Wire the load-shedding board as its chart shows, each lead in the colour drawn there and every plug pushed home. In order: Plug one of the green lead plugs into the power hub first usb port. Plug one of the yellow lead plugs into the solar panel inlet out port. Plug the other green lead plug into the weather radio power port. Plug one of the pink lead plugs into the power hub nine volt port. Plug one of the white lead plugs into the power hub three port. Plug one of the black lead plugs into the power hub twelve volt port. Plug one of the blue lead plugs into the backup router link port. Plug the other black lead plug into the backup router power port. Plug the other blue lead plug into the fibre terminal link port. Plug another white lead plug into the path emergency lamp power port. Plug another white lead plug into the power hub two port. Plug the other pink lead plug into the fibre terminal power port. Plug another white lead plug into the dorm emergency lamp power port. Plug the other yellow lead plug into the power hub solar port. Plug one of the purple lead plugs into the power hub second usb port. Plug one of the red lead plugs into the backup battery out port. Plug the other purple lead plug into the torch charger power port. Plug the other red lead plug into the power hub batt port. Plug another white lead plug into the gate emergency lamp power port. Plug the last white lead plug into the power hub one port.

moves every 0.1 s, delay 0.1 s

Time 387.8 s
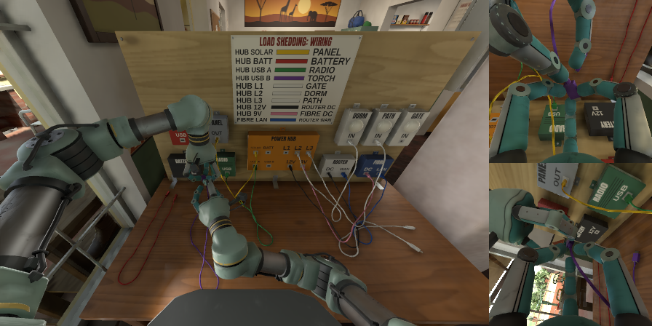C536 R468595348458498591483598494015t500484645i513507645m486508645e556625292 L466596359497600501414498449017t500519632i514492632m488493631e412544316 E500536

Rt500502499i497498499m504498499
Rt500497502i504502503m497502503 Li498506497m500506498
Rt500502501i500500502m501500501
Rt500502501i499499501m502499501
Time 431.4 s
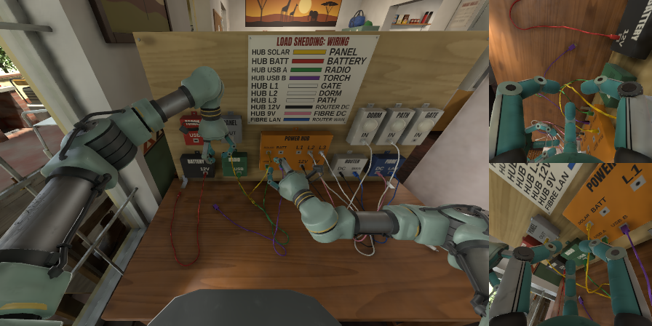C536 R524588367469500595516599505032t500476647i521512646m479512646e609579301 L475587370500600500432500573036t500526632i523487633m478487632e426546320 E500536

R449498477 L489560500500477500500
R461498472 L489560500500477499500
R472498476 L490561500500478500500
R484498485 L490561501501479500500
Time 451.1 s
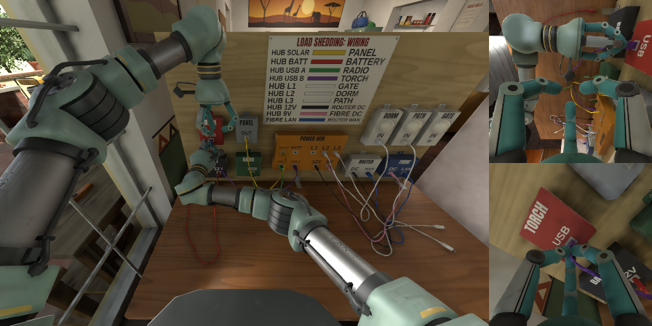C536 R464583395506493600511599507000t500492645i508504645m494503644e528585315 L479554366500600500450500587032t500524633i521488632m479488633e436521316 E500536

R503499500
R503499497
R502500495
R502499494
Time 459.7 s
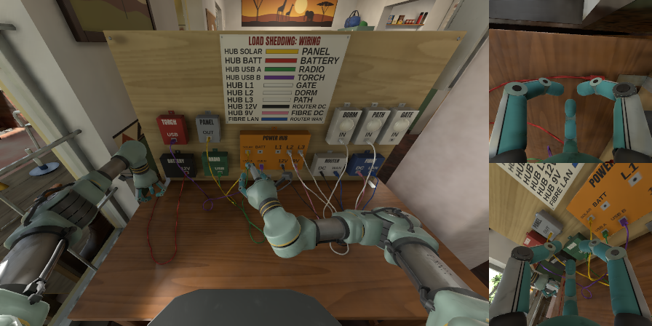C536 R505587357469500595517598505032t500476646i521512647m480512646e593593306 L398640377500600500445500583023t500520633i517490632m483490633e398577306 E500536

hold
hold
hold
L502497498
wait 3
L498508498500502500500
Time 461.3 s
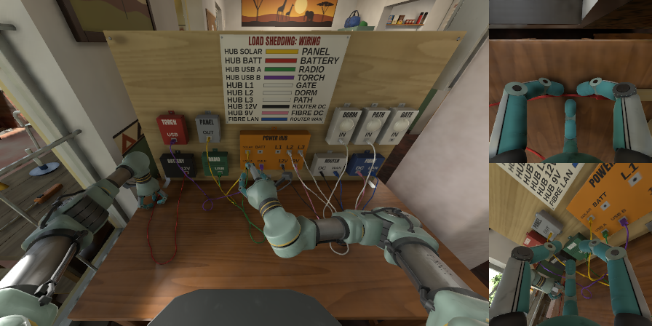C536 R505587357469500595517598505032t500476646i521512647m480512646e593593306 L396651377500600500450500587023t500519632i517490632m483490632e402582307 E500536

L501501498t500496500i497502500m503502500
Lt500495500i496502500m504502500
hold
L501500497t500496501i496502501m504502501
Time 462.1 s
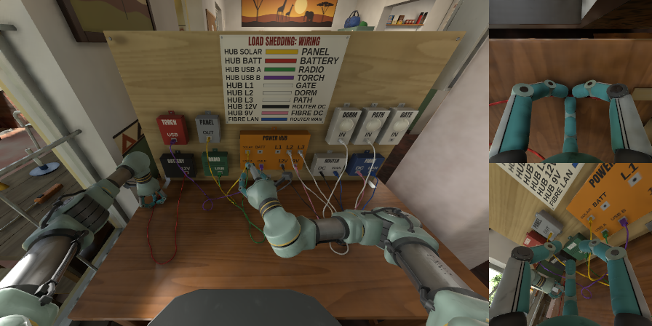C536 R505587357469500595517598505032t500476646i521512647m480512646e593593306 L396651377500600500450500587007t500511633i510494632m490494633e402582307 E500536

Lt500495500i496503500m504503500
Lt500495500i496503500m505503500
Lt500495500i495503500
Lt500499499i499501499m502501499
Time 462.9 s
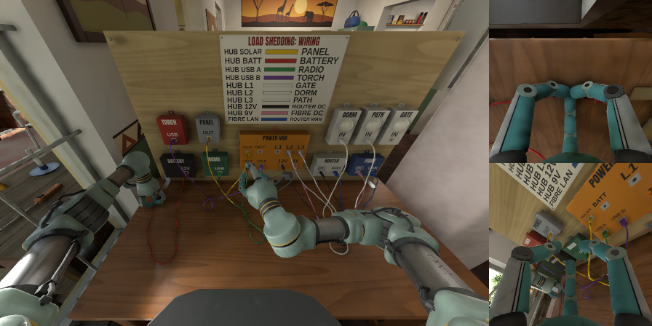C536 R505587357469500595517598505032t500476646i521512647m480512646e593593306 L396651377500600500450500587002t500508633i508495633m492495633e402582307 E500536

Lm511507492
L500501497
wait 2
L504499490
L509498482
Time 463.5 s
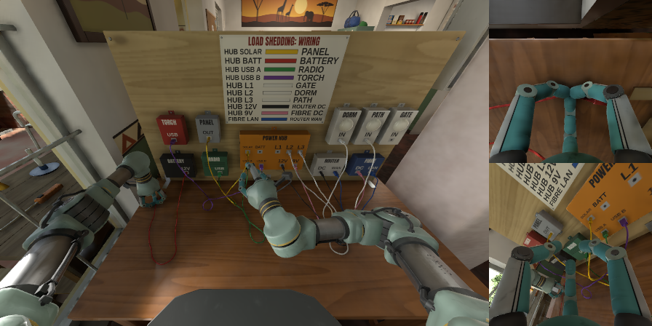C536 R505587357469500595517598505032t500476646i521512647m480512646e593593306 L396651377500600500450500587001t500508633i508495633m493495633e402582307 E500536

L516497471
L521497463
L521498463
L518498468
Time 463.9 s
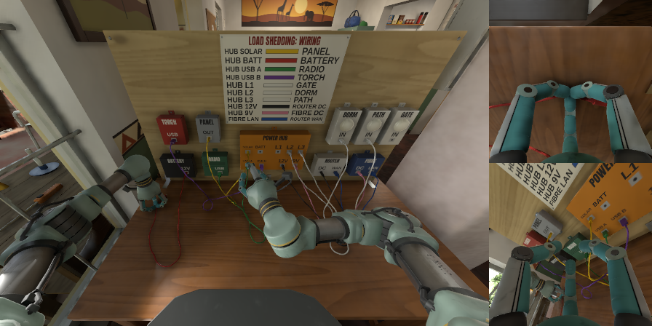C536 R505587357469500595517598505032t500476646i521512647m480512646e593592306 L402651368500600500450500587001t500508633i508496633m493495634e390586297 E500536

L512498480t500497496i494503494m505503494
Lt500507499i504497498m495498498
Lt500515500i511493499m488494499
L502498498500501500500t500515501i513492500m487493500
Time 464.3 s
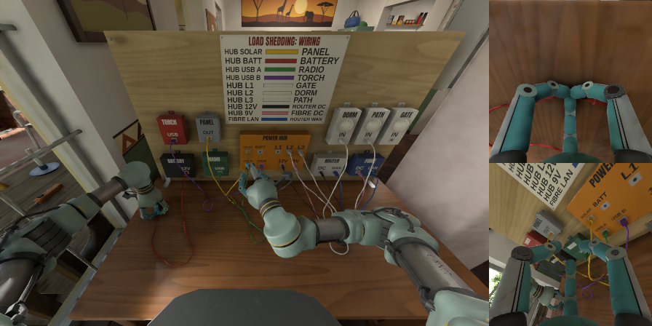C536 R505587357469500595517598505032t500476646i521512647m479512646e593592306 L405651362500600500450500586002t500509632i508496632m492495632e387587294 E500536

L501498498i510494501
Lt500503500i504498501m496497501
hold
L501497499
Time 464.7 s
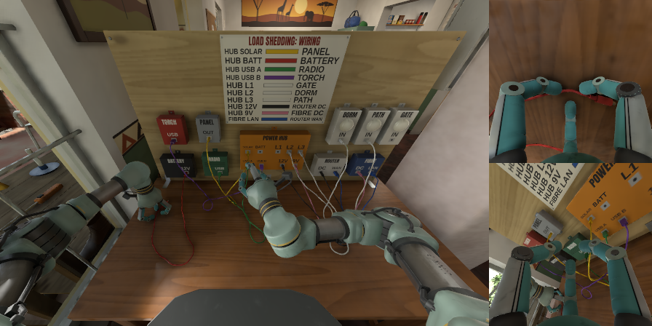C536 R505587357469500595517598505032t500476646i521512647m480512646e593592306 L405651362500600500450500587031t500523633i520488632m480488633e387587293 E500536

L501490500500499500500
L500482502500497500500
L499474510500491500500
L497472518500485500500
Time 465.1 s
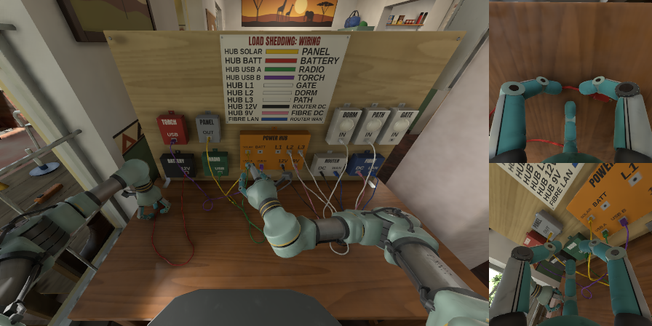C536 R505587357469500595517598505032t500476646i521512647m480512646e593593306 L405647363500600500447500585030t500523633i520489633m480488633e387584294 E500536

L497475525500480500500
L497482527500479500500
L497487523500482500500
L497491517500486501500
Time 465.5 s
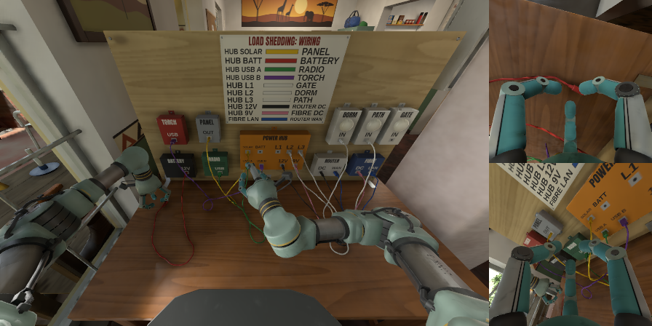C536 R505587357469500595517598505032t500476646i521512647m480512646e593593306 L404640372501600500429501571030t500523633i520489633m480488633e393580302 E500536

L498493509501491501500
L500496503
hold
L501498499500500500500
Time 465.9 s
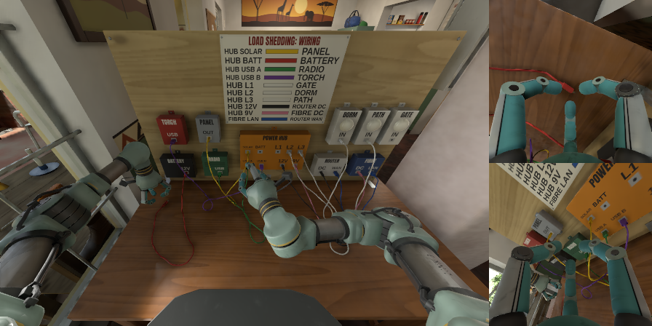C536 R505587357469500595517598505032t500476646i521512647m480512646e593593306 L403639374500600500424500565030t500523633i520489633m480488633e395578304 E500536

hold
hold
hold
L503498498500505500500
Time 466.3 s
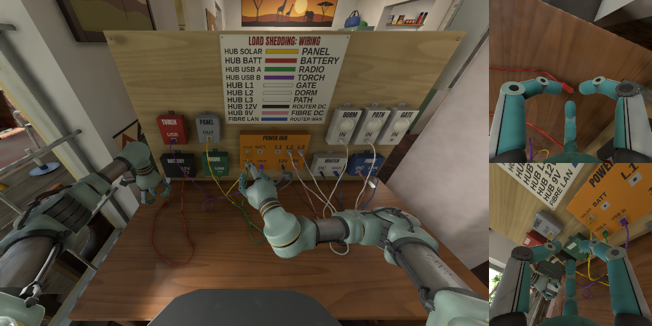C536 R505587357469500595517598505032t500476646i521512647m480512646e593593306 L403639375500600500424500565030t500523633i520489633m480488633e396578304 E500536

L506498498500511500500
L509498499500518500500
L511499499500524500500
L513499499500529500500
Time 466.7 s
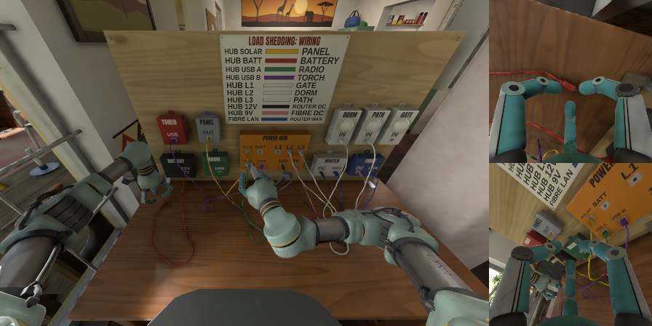C536 R505587357469500595517598505032t500476646i521512647m480512646e593593306 L405639375500600500434500575030t500523633i520489633m480488633e396579304 E500536

L514498499501531500500
L514498499501530500500
L512498499500527500500
L510498499500522500500
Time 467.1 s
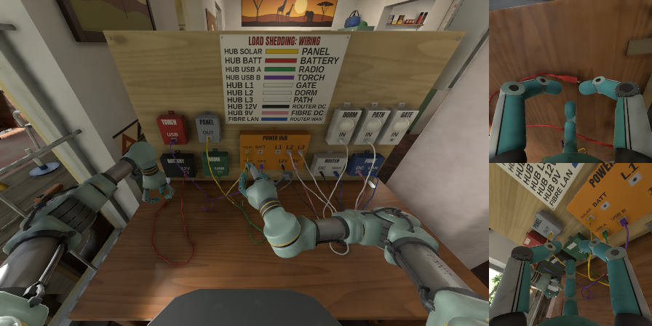C536 R505587357469500595517598505032t500476646i521512647m480512646e593593306 L409639375500600500464500593030t500523633i520489633m480488633e397580304 E500536

L507498499500517500500
L505498499
hold
hold
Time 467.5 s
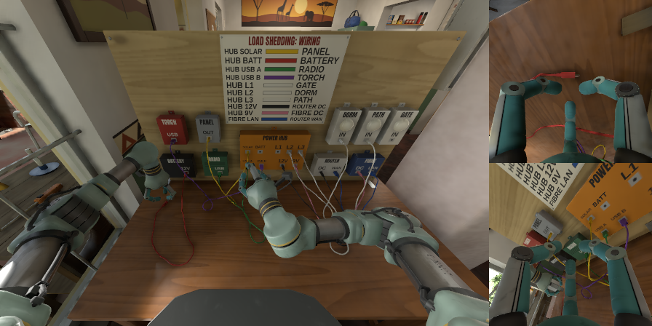C536 R505587357469500595517598505032t500476646i521512647m480512646e593593306 L411639375500600500482500598030t500523633i520489633m480488633e398581305 E500536

hold
L496509499500500501500
L492519501
L491527501
L492528501
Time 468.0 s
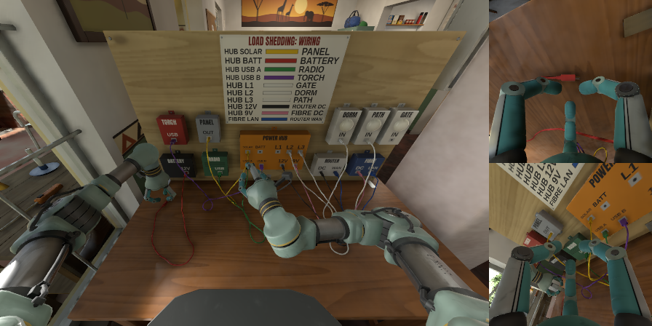C536 R505587357469500595517598505032t500476646i521512647m480512646e593593306 L409643376500600500482500598030t500523633i520489633m480488633e400583306 E500536

L495524500
L498518499
hold
L501503498
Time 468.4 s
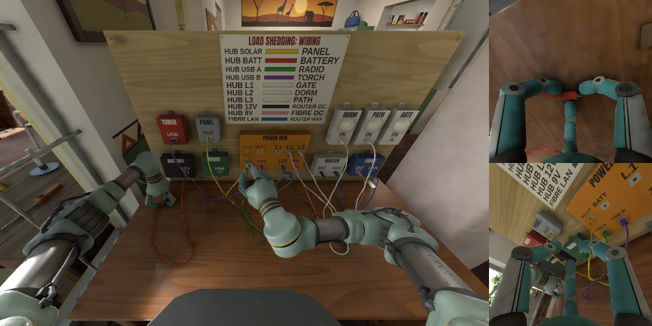C536 R505587357469500595517598505032t500476646i521512647m480512646e593593306 L408651376500600500482500598030t500523633i520489633m480488633e402586306 E500536

Lm500501500
Lt500496500i496502500m503502500
Lt500495500m504503500
Li496502500
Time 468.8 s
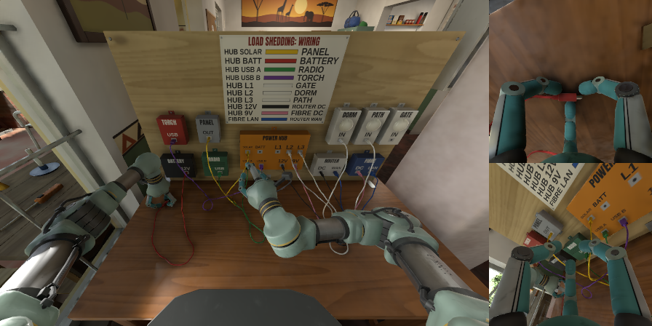C536 R505587357469500595517598505032t500476646i521512647m480512646e593593306 L408651377500600500482500598027t500521632i518490632m481489632e402586306 E500536

Lt500497500i496502500m504502500
Lt500497501i496502501m504502501
hold
Lt500497501i501500501m499500501
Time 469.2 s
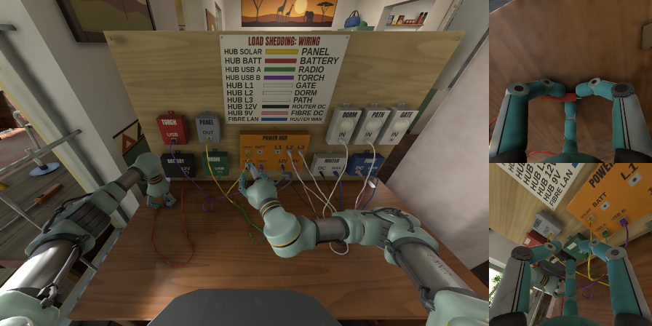C536 R505587357469500595517598505032t500476646i521512647m480512646e593593306 L408651377500600500482500598017t500516632i514492632m486492632e402586306 E500536

Lt500496500i501499500
Lt500500499i499500499m501501499
Lt500499498i495503497m505503497
Lt500497497i492505495m508505495
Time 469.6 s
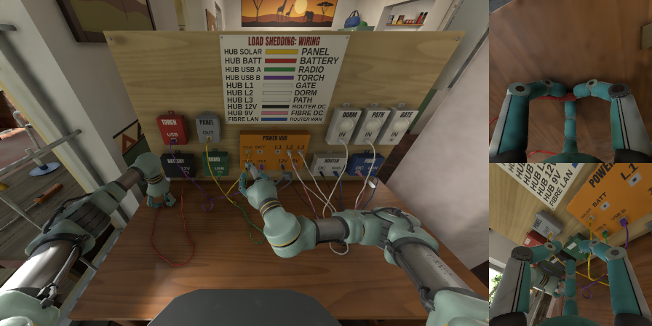C536 R505587357469500595517598505032t500476646i521512647m480512646e593592306 L408651376500600500482500598015t500514632i514492632m486491632e402586306 E500536

Lt500495497i491505495m510505495
Li493503497
Li494500498m508505496
hold
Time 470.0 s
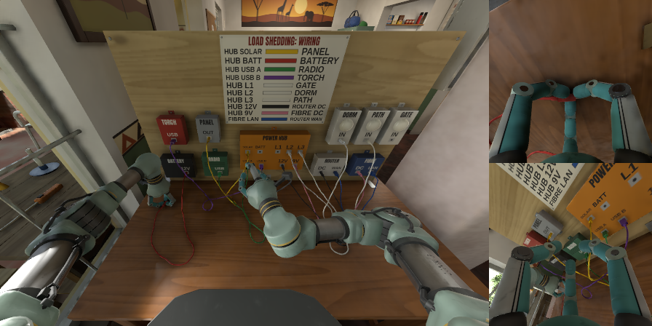C536 R505587357469500595517598505032t500476646i521512647m479512646e593593306 L408652376500600500482500598010t500513631i511496630m487492631e402586306 E500536

hold
L500494497
L500488497
L500478494500498500500
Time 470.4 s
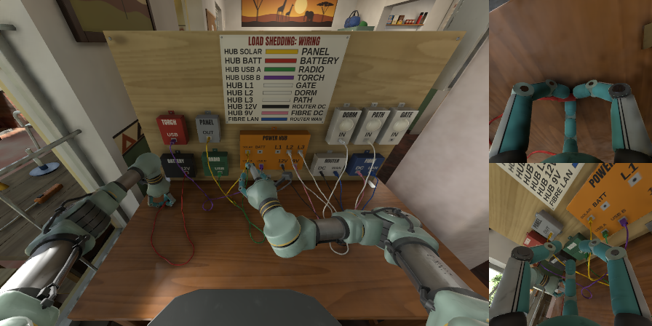C536 R505587357469500595517598505032t500476646i521512647m480512646e593593306 L408652376500600500482500598010t500513631i511496630m487493631e402586306 E500536

L501468489501495500500m509506494
L501456483501492500500e475481490
L503447478501489500500
L509442476500486500500
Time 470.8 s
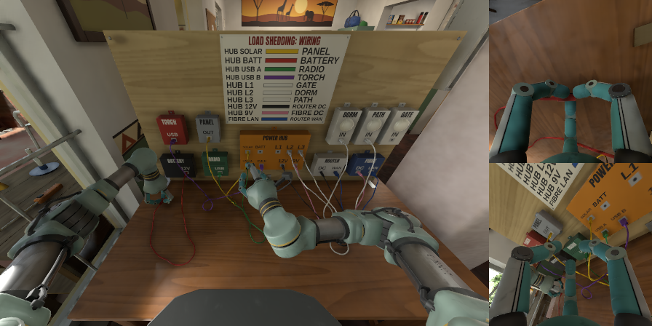C536 R505587357469500595517598505032t500476646i521512647m480512646e593593306 L408643373499600501478499597010t500513631i510496630m487493632e396583303 E500536

L518442476500484500500i494499498
L531446479500483500500
R500499498 L542451482500483500500
R493498494500499500500 L552459485500483500500
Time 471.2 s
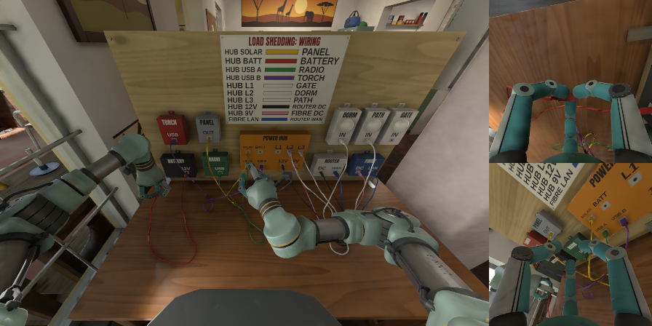C536 R505587357469500595517598505032t500476646i521512647m480512646e593593306 L415622365499600502459498591010t500513631i510495631m487493632e388570300 E500536

R484497489500498500500 L558464488500483500500
R472495482500496500500 L561469490500484500500i495498497m509507493
R463495476500495500500 L561470491500484500500
R455495471500493500500 L561471490500484499500
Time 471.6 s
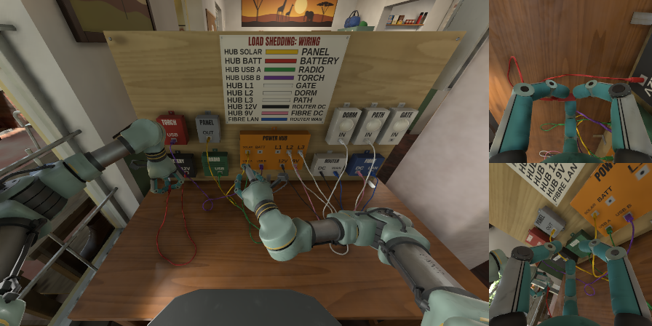C536 R500587354467500594517598506032t500476646i521512647m480512646e588594307 L431611362498600502444497583010t500513631i510495631m487493632e391563304 E500536

R452497470500493500500 L561472490500484499500
R453503474501494500500e456511506 L558473491500485500500
R458511481501496500500 L553475492501486500500
R468515489 L543480493501489500500
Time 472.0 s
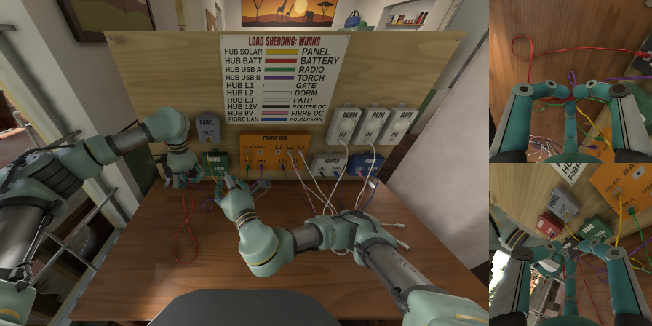C536 R482587344459500591516598507032t500476646i521512647m479512646e570601310 L454601359498600502428497569010t500513631i510495630m487493632e404551312 E500536

R478516495500498500500 L533485494500492500500
R488511498 L519490496i495498499m509507493
L509494498500498500500
hold
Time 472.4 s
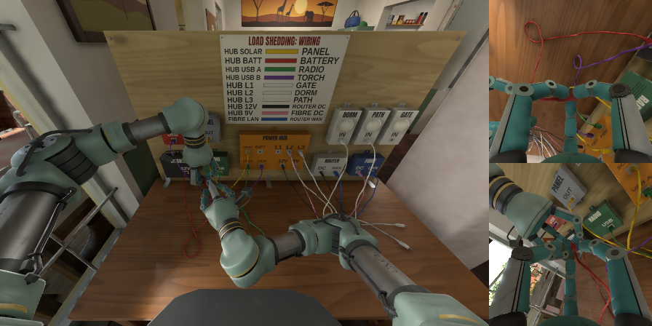C536 R474592343458500591516598508032t500476646i521512647m479512646e565603309 L464596357497600503422496562010t500513631i510495631m487493632e409546315 E500536

hold
hold
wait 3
L501500499
hold
